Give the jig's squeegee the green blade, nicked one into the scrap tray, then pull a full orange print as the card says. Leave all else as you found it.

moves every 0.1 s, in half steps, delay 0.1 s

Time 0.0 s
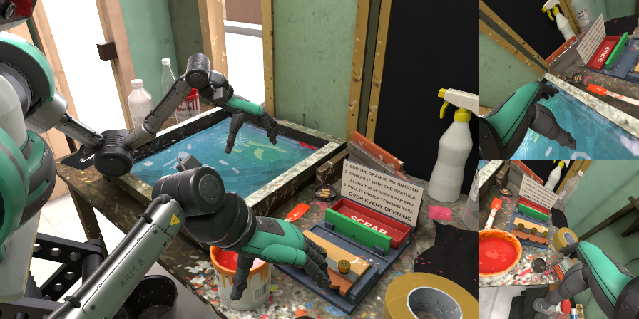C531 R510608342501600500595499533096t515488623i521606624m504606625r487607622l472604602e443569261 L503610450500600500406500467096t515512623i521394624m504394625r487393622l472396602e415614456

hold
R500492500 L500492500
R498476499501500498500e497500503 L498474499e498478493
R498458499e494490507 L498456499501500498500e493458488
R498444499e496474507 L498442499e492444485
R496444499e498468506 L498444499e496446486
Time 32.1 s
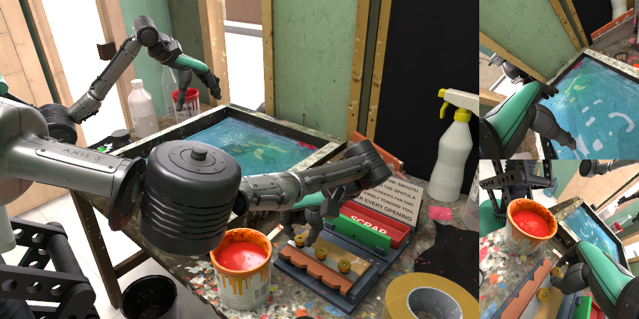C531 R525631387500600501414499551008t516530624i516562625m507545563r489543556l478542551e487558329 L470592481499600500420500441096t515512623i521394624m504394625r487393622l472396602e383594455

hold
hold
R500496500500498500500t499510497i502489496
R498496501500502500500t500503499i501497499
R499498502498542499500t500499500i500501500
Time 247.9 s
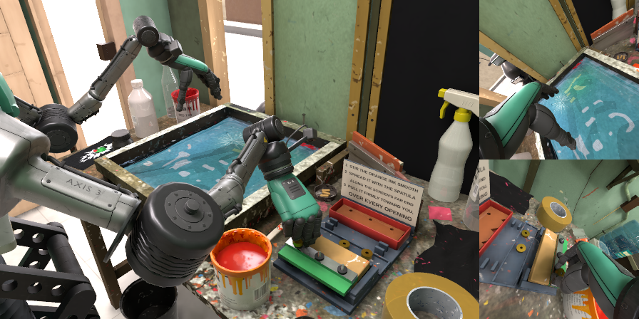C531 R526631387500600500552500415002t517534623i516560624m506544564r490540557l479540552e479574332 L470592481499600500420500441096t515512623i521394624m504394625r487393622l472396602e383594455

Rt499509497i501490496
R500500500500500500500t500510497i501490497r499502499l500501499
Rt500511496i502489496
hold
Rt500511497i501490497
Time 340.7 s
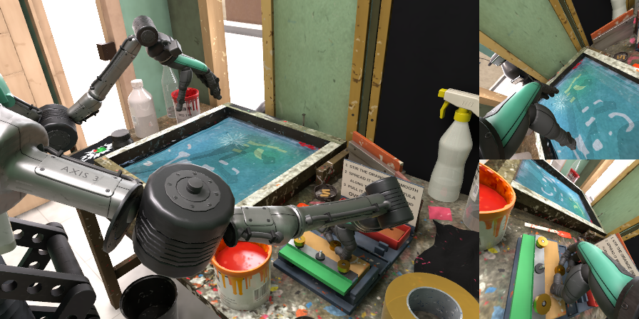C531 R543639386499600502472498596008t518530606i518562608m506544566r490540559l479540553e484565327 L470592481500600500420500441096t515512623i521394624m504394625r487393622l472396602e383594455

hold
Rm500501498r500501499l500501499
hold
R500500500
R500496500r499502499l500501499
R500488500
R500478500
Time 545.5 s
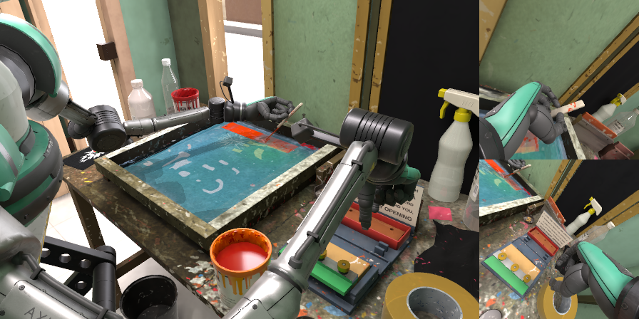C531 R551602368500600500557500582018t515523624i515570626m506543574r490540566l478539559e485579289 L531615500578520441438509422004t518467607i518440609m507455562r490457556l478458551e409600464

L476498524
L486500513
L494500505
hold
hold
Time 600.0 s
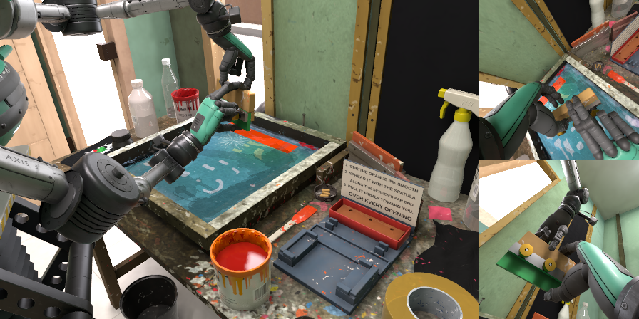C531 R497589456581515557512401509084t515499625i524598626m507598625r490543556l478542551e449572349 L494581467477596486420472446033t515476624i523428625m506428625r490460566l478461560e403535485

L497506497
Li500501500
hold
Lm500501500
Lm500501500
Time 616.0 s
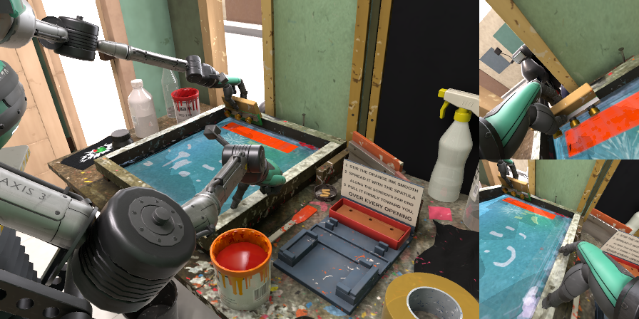C531 R503630425474593527570499572096t515488623i523606624m506607625r490540566l478539560e474565316 L493623546522596517433527431012t516467624i524440625m507441625r490457556l478458551e401548481

Rm498502501 L502534501
L500536500
R500516500 L498538499
Rm498499501 L493536496t507453470i495526487
R503518503m497497501 L487536488
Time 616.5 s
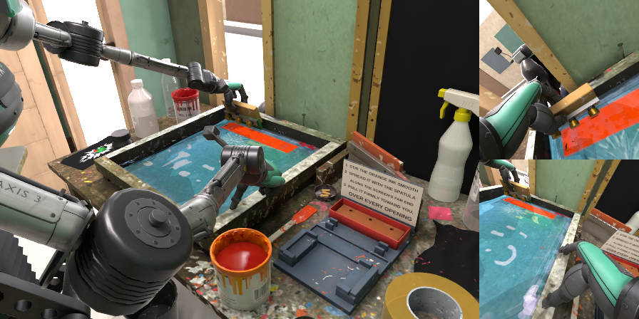C531 R503630425474593527570499572096t515488623i523606624m506610625r490540566l478539560e474565317 L493626546523596518433529431012t516467624i524440625m506441624r490457556l478458551e404551479

L476536476
L465536464
Rm497498500 L452534450
L440534441
L434534435
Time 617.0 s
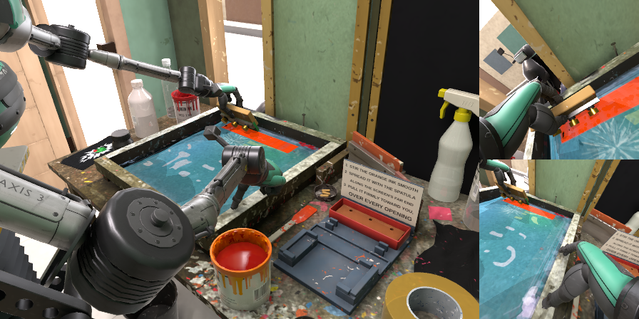C531 R503630425474593528570498572096t515488623i523606624m507607625r490540566l478539560e474565317 L488627540525595519434531432013t515468624i525440625m507439624r490457556l478458551e392552481

Rm497498501 L434536435
Rm497498502 L434536435
L434536435
L434538435
L434538435
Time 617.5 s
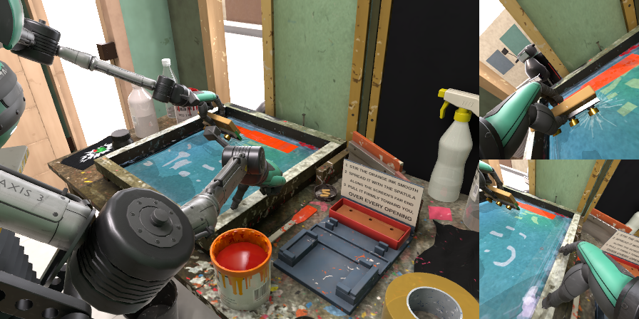C531 R503630425474593527570498572096t515488623i523606624m507607625r490540566l478539560e474565317 L473627526525595520434532432013t515468624i525440625m507439624r490457556l478458551e373547483

Rm497497502 L432536434
L430536433
L429536435
Rm496497501 L429536435
L429536435
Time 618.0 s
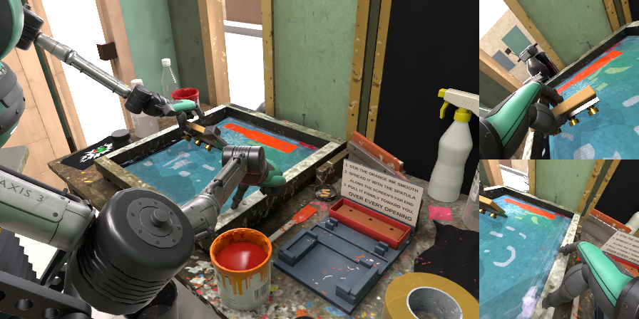C531 R503630425474593528570498572096t515488623i523606624m507607626r490540566l478539560e474565317 L459627511526594521434533433013t515467624i525440625m507439624r490457556l478458551e365536485

L428534435
L428534435
L428534435
L428532435
L428532435
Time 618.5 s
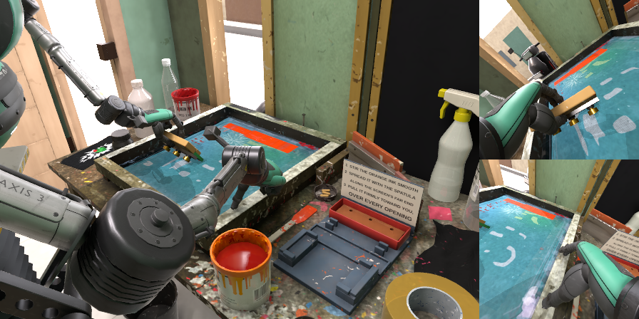C531 R503630425474593528570498572096t515488623i523606624m506607625r490540566l478539560e474565317 L444628496526594521434533433014t515467623i525439625m507438624r490457556l478458551e365525487

L428530435
L428530435
L428530435
L429528437
L445528454
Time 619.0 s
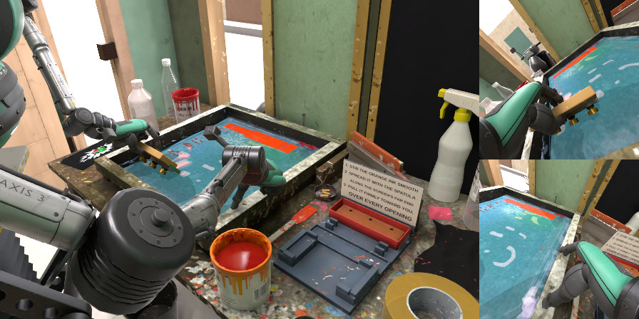C531 R503630425474593528570498572096t515488623i523606624m506606625r490540566l478539560e474565317 L429628480526594521434533433014t515467623i525439625m507438624r490457556l478458551e365522487

L468526476
hold
hold
R499518498
L487526494490500512500
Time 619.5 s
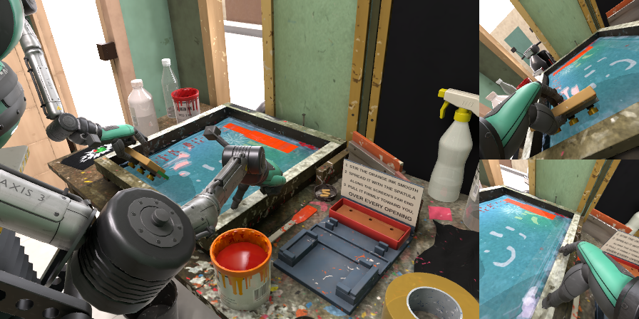C531 R503630425474593528570498572096t515488623i523606624m506606625r490540566l478539560e474565317 L424628475526594521434533433014t515467623i525439625m507437624r490457556l478458551e365523487

hold
hold
hold
hold
hold
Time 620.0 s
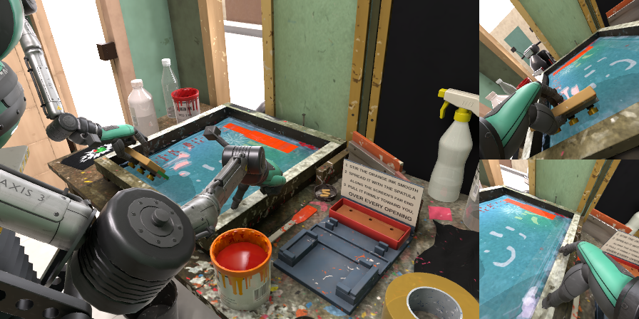C531 R503630425474593528570498572096t515488623i523606624m506606625r490540566l478539560e474565317 L424628475526594521434533433014t515467623i525439625m507437624r490457556l478458551e365523487

hold
hold
hold
hold
hold
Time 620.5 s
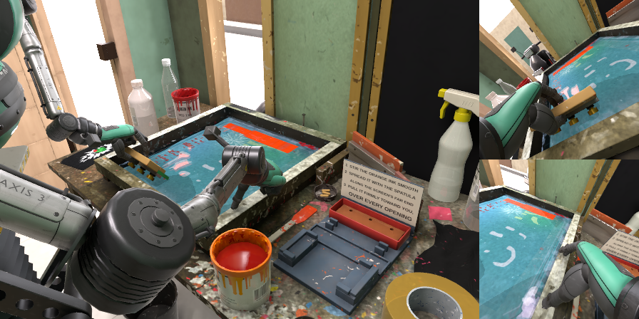C531 R503630425474593528570498572096t515488623i523606624m506606625r490540566l478539560e474565317 L424628475526594521434533433014t515467623i525439625m507437624r490457556l478458551e365523487

hold
hold
hold
hold
hold
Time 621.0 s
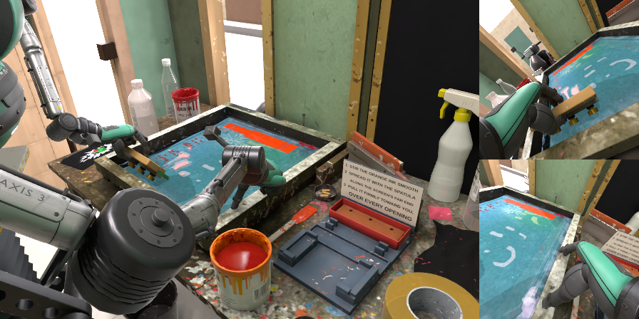C531 R503630425474593528570498572096t515488623i523606624m506606625r490540566l478539560e474565317 L424628475526594521434533433014t515467623i525439625m507437624r490457556l478458551e365523487

hold
hold
hold
hold
hold
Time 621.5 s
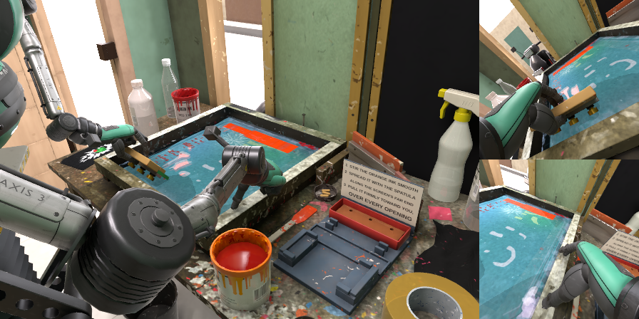C531 R503630425474593528570498572096t515488623i523606624m506606625r490540566l478539560e474565317 L424628475526594521434533433014t515467623i525439625m507437624r490457556l478458551e365523487

hold
hold
hold
hold
hold
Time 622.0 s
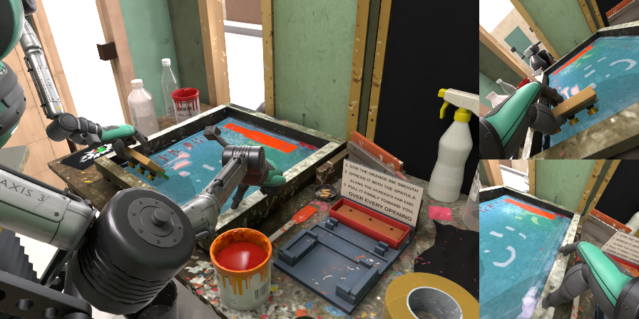C531 R503630425474593528570498572096t515488623i523606624m506606625r490540566l478539560e474565317 L424628475526594521434533433014t515467623i525439625m507437624r490457556l478458551e365523487

hold
hold
hold
Rm496498502
hold
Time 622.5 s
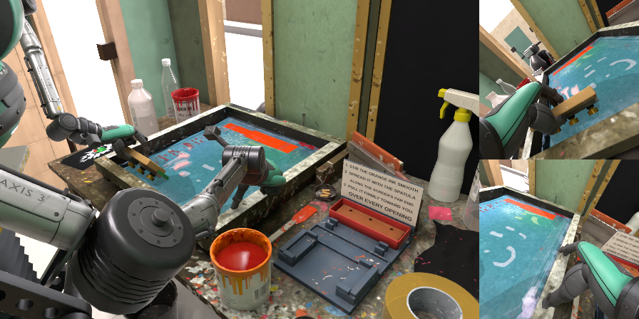C531 R503630425474593528570498572096t515488623i523606624m506606625r490540566l478539560e474565317 L424628475526594521434533433014t515467623i525439625m507437624r490457556l478458551e365523487

hold
hold
hold
R499518498
Rm496499501
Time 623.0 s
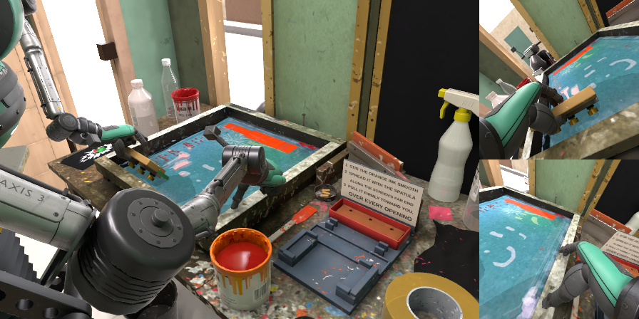C531 R503630425475593528570498572096t515488623i523606624m506606626r490540566l478539560e474565317 L424628475526594521434533433014t515467623i525439625m507437624r490457556l478458551e365523487

hold
Rm497499500
hold
hold
hold
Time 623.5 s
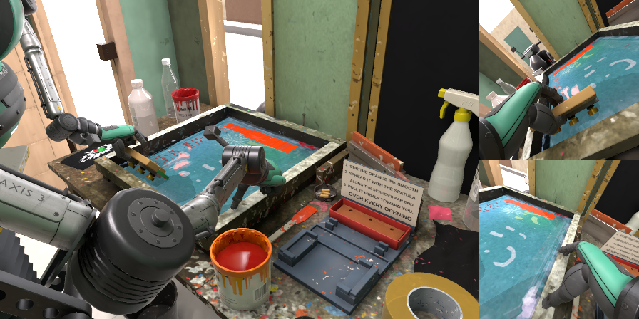C531 R503630425474593528570498572096t515488623i523606624m506607625r490540566l478539560e474565317 L424628475526594521434533433014t515467623i525439625m507437624r490457556l478458551e365522487

hold
hold
hold
hold
hold
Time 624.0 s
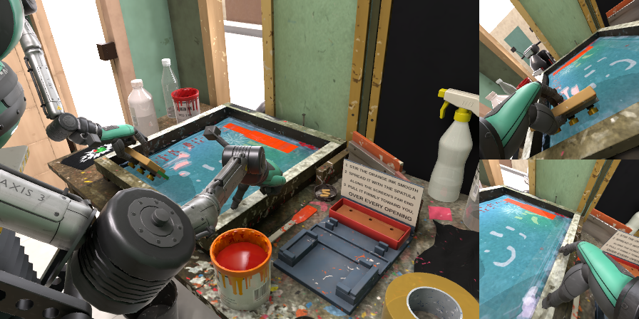C531 R503630425474593527570498572096t515488623i523606624m506607625r490540566l478539560e474565317 L424628475526594521434533433014t515467623i525439625m507437624r490457556l478458551e365522487

hold
Rm496498502
hold
hold
Rm497498501
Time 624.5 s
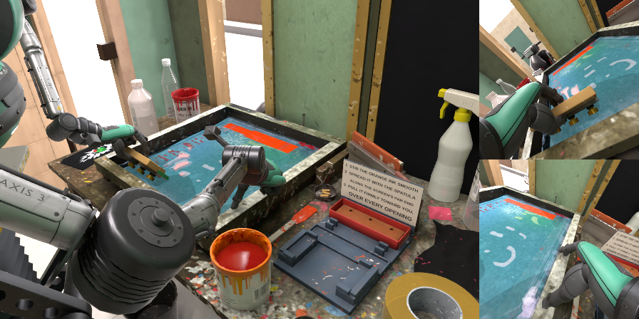C531 R503630425474593527570498572096t515488623i523606624m506606625r490540566l478539560e474565317 L424628475526594521434533433014t515467623i525439625m507437624r490457556l478458551e365522487

hold
hold
L482526490
L479526486
L477524485
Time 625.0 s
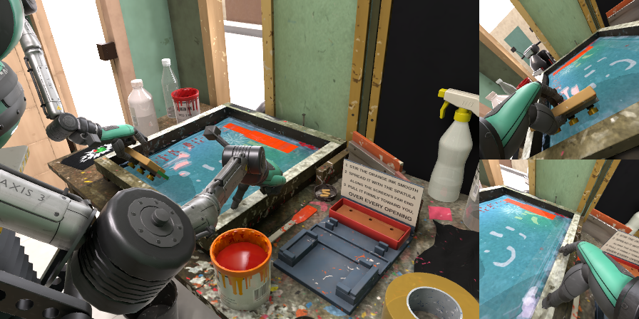C531 R503630425474593527570498572096t515488623i523606624m506606625r490540566l478539560e474565317 L423628475526594520434533433014t515467623i525439625m507437624r490457556l478458551e365522487

L479524486
hold
L486526492
hold
L487524494
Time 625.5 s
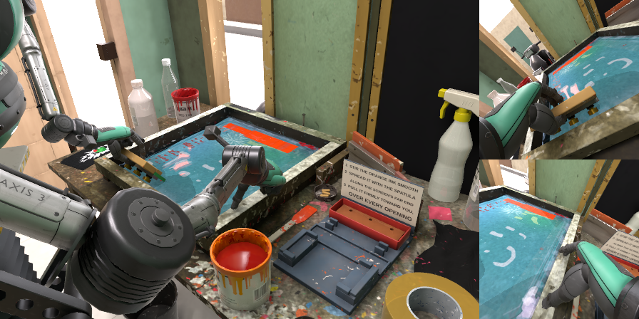C531 R503630425474593527570498572096t515488623i523606624m506606625r490540566l478539560e474565317 L422628473526594520433533433014t515467623i525439625m507437624r490457556l478458551e364523487

hold
hold
hold
L490516497
L495506503
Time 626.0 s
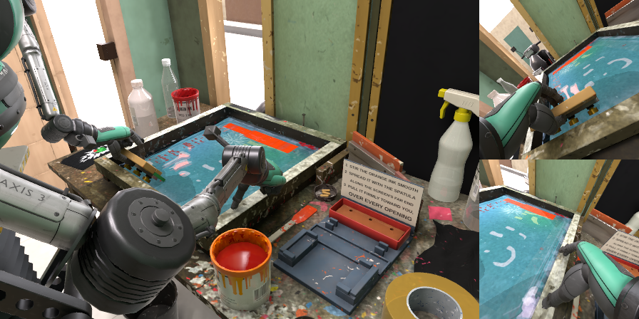C531 R503630425474593527570498572096t515488623i523606624m506606625r490540566l478539560e474565317 L422628473526594520433533433014t515467623i525439625m507437624r490457556l478458551e364523487

L508484515
L523460528
Rm497499501 L548444541
L566444551
L579460557
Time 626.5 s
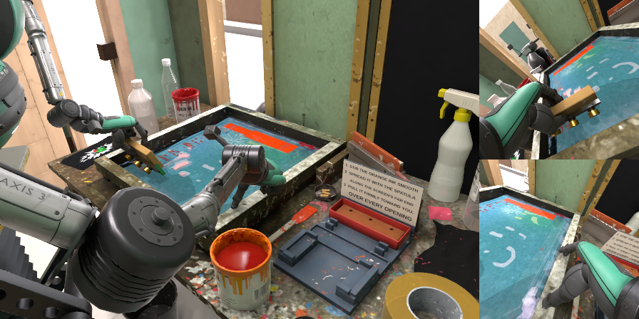C531 R503630425475593527570498572096t515488623i523606624m506606625r490540566l478539560e474565316 L426621478522596517432528432012t515467623i525440625m507439625r490457556l478458551e371511488

L589478560e511488499
Rm497500501 L595492559
L597498560
L601498561
L599498561
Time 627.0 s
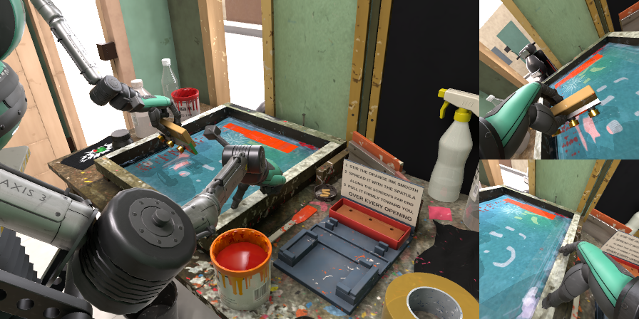C531 R503630425475593527570498572096t515488623i523606624m506606625r490540566l478539560e474565316 L449616493521596516432527432012t515467623i525440625m507439625r490457556l478458551e372511488

R497516495 L596498564
L596500564
Rm497500501 L599500559
R499516498 L602500555
L602500557
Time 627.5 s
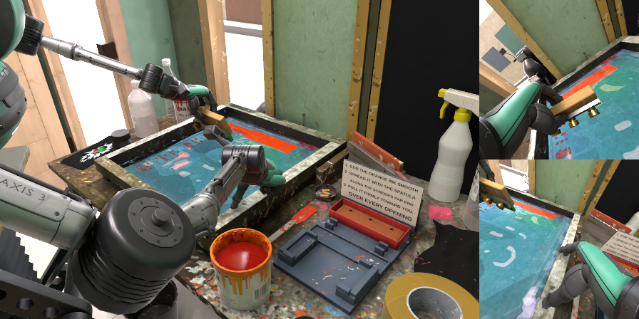C531 R503630425475593527570498572096t515488623i523606624m506606625r490540566l478539560e474565316 L473616509521596516432526431012t515467623i525440625m507439625r490457556l478458551e367544483

L600502557
L594506555
L585510552
Rm498501501 L570518546
L554524537
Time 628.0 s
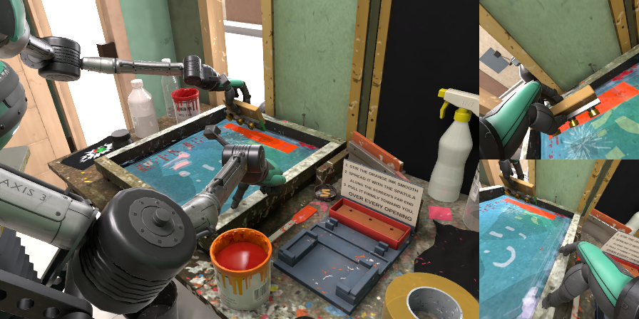C531 R503630425475593527570498572096t515488623i523606624m506606625r490540566l478539560e474565316 L497617524521596516432526431012t515467623i525440625m507439625r490457556l478458551e390559477

L534524525
L520518516
hold
hold
hold
